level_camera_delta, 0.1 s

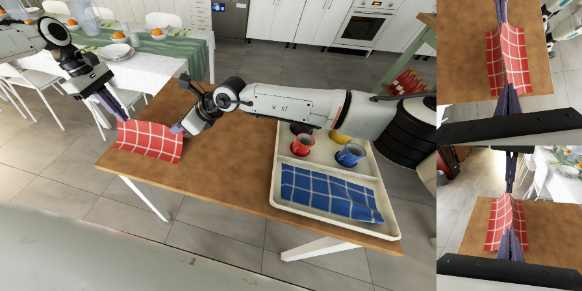R -143 392 379, -65 71 28, 39 0 92, 2. L -337 394 437, 25 97 -6, -25 1 -97, 2. Base. Head 14 52. Camera 480, 0 78 62, 100 0 0

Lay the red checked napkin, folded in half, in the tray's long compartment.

R504457499500500500502 L504457499499500500499 B500500500
